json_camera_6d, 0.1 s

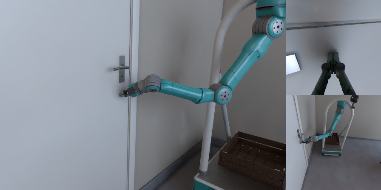R -117 -2 1175, -72 24 65, 29 96 -3, 0. Camera 1148, 4 -97 -24
{"arm": {"position": [-0.117, -0.002, 1.175], "rotation": [0.631, -0.170, 0.757, 0.294, 0.955, -0.030], "gripper": 0.000}}

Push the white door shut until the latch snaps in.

{"arm": {"position": [-0.117, 0.000, 1.176], "rotation": [0.631, -0.171, 0.756, 0.294, 0.955, -0.029], "gripper": 0.010}}
